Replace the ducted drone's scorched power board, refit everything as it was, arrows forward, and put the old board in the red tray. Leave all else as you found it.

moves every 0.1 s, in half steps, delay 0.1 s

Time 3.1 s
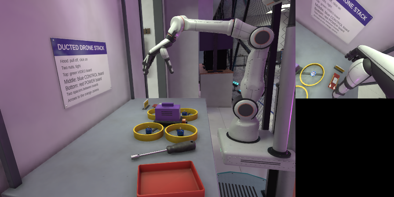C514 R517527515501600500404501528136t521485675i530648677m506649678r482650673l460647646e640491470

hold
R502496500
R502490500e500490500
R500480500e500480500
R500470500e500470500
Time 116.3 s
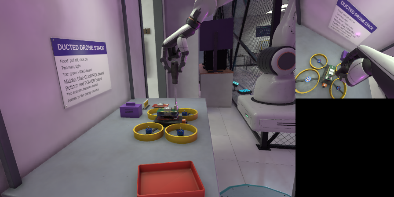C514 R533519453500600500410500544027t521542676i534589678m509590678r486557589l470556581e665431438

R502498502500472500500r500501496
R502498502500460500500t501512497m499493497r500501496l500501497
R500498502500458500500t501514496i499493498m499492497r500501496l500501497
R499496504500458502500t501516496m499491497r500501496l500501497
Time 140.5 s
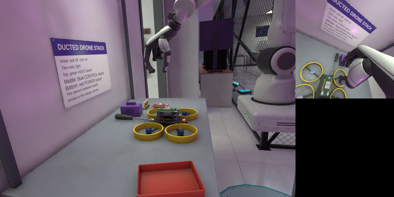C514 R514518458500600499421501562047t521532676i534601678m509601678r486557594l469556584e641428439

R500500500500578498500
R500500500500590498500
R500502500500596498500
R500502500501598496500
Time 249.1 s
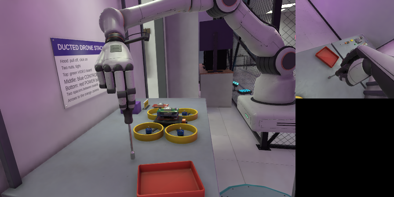C514 R483535381499600501511501401024t522543676i534589678m509587678r486561580l469560572e575456429

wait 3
R505504503t500512497i499492498m500493497
R510512502t500510498i499494499m500494498
R525512505497500504500t500508498m500495498
R545508507495500505500t500507498i499495498m500496498
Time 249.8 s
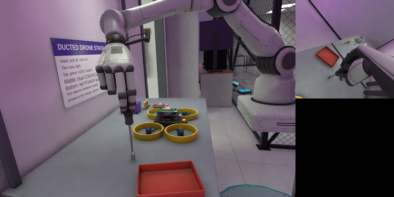C514 R484537381499600501511501401024t521542676i534588678m509587678r486561580l469560572e577454429

R565504512492500507500i499496498
R577508512492500509500t500506499i500497499m500497499
R580516510496500509500m500498499
R576524510498500510500t500506499m500498500r500500501l501499501
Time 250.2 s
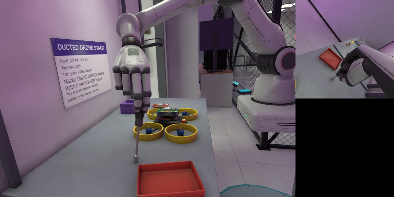C514 R498540383492600496511497401025t521541676i534588678m509587677r486561580l469560572e592442432

R574534509498500510500t500506499
R571542511498500510500r500499502l501499502
R565544510500500508500m500498500
R562548509500500508500
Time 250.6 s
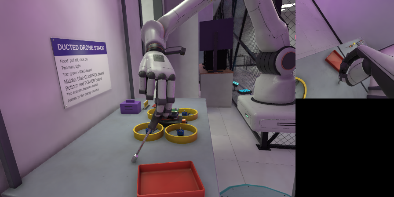C514 R513547384483598495511497401026t521541677i534588678m509587677r486560582l469558574e605435434

R558556508498500508500t501506499m500499500r500500501l500500501
R551560509498500508500
R542566507499500506500
R534564505i499497499
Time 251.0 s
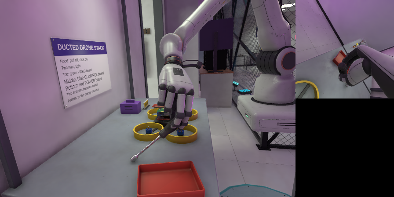C514 R524560386477597494511497401026t521540677i534589678m509587677r486560583l469558575e609433434

R525560505500500500500t501506499r500500501l501499501
R518548504
R512538502
R510532502
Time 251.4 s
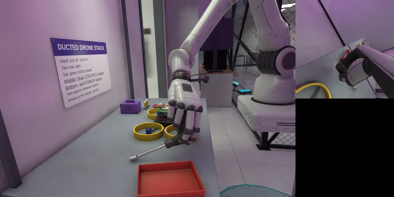C514 R529573386476597494511497401027t521540677i534589678m509587678r486560584l469557576e604435434

R507530504
R505528503t501505499m500499500r500499501l500500501
R504526501
R504522501
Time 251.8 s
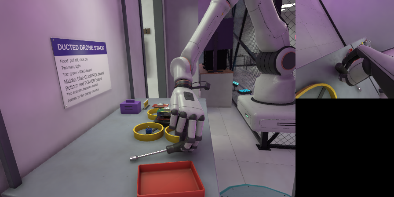C514 R530580386476597494511497401027t521540677i534589678m509587678r486559584l469557576e600438433

R504512503r499500501l501500501
R504502503
hold
Rt502506499
